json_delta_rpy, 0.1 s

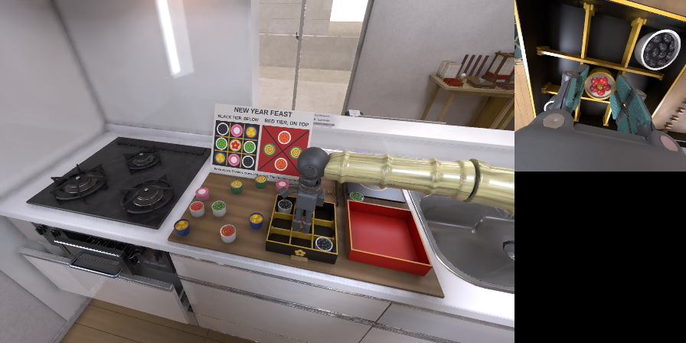R 646 -76 63, 0 0 -100, 98 -19 0, 48. Base. Camera 136 10 652, 78 10 -61, 13 -99 0

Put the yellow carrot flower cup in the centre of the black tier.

{"arm": {"grip": 0.48}}
